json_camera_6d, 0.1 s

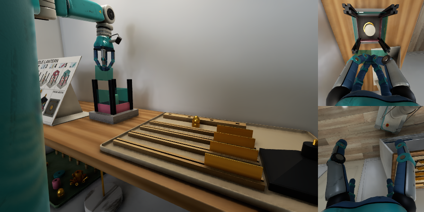R 369 -41 -124, 0 98 21, -15 -21 97, 126, tips 0 -73 123, 72 0 123, 0 72 123, -72 0 123. L -239 -166 624, -4 99 15, 24 16 -96, 2, tips 0 8 123, 8 0 123, 0 -8 123, -8 0 123. Base. Head 51 12. Camera 985, 0 -98 -21
{"right": {"position": [0.369, -0.041, -0.124], "rotation": [-0.989, 0.032, -0.142, -0.146, -0.210, 0.967], "gripper": 0.126, "thumb": [0.000, -0.073, 0.123], "index": [0.072, 0.000, 0.123], "middle": [0.000, 0.072, 0.123], "ring": [-0.072, 0.000, 0.123]}, "left": {"position": [-0.239, -0.166, 0.624], "rotation": [0.971, 0.007, 0.240, 0.236, 0.159, -0.959], "gripper": 0.002, "thumb": [0.000, 0.008, 0.123], "index": [0.008, 0.000, 0.123], "middle": [0.000, -0.008, 0.123], "ring": [-0.008, 0.000, 0.123]}, "base": [0.000, 0.000, 0.000], "head": [0.895, 0.213]}

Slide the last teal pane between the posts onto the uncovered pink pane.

{"right": {"position": [0.369, -0.040, -0.124], "rotation": [-0.989, 0.032, -0.142, -0.146, -0.210, 0.967], "gripper": 0.126, "thumb": [0.000, -0.073, 0.123], "index": [0.072, 0.000, 0.123], "middle": [0.000, 0.072, 0.123], "ring": [-0.072, 0.000, 0.123]}, "left": {"position": [-0.240, -0.155, 0.623], "rotation": [0.972, -0.021, 0.233, 0.233, 0.191, -0.953], "gripper": 0.000, "thumb": [0.000, -0.004, 0.116], "index": [-0.007, 0.001, 0.114], "middle": [-0.001, 0.008, 0.113], "ring": [0.009, 0.001, 0.113]}, "base": [0.000, 0.000, 0.000], "head": [0.895, 0.213]}
